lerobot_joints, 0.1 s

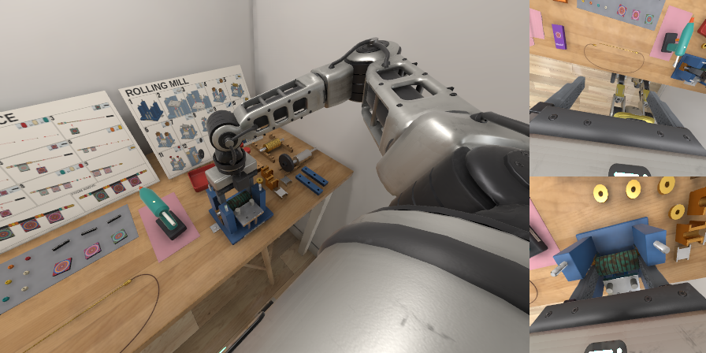R joints 97 49 -111 119 -94 75 70, 375 -184 72, 0 0 -100, 0 -100 0, 71. L joints 136 51 -102 111 -54 103 -119, 343 207 351, 0 0 -100, 0 -100 0, 110. Torso joints 387. Base. Head -40 46. Camera 102 -52 461, 53 -45 -72, -64 -77 0
{"right_j1.pos": 97.0, "right_j2.pos": 49.1, "right_j3.pos": -110.6, "right_j4.pos": 118.9, "right_j5.pos": -93.6, "right_j6.pos": 74.6, "right_j7.pos": 69.5, "right_grip.pos": 64, "left_j1.pos": 136.5, "left_j2.pos": 51.1, "left_j3.pos": -101.8, "left_j4.pos": 110.8, "left_j5.pos": -54.1, "left_j6.pos": 102.9, "left_j7.pos": -119.2, "left_grip.pos": 100, "t1.pos": 387.0, "forward.pos": 0.0, "left.pos": 0.0, "turn_left.pos": 0.0, "pan.pos": -40.0, "tilt.pos": 46.1}

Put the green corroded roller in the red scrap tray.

{"right_j1.pos": 100.3, "right_j2.pos": 50.0, "right_j3.pos": -107.9, "right_j4.pos": 120.0, "right_j5.pos": -89.5, "right_j6.pos": 78.1, "right_j7.pos": 69.0, "right_grip.pos": 55, "left_j1.pos": 136.5, "left_j2.pos": 51.2, "left_j3.pos": -101.8, "left_j4.pos": 110.8, "left_j5.pos": -54.1, "left_j6.pos": 102.8, "left_j7.pos": -119.2, "left_grip.pos": 100, "t1.pos": 387.3, "forward.pos": 0.0, "left.pos": 0.0, "turn_left.pos": 0.0, "pan.pos": -40.0, "tilt.pos": 46.0}
